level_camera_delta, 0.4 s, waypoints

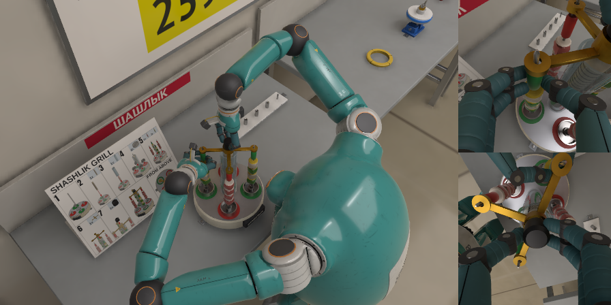R -1 993 781, 0 100 1, -45 -1 89, 21, tips 0 -19 145, 12 18 146, -12 20 146. L -83 1065 775, 22 57 79, 96 0 -26, 11, tips 0 15 145, 12 -13 146, -12 -14 146. Base. Camera 1334, 0 80 60, 100 0 0

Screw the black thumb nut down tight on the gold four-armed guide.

R502499501500596501485t500517493i500487496m500486495 L500499500501501499489t500490496i500507498m500506498 B500500500
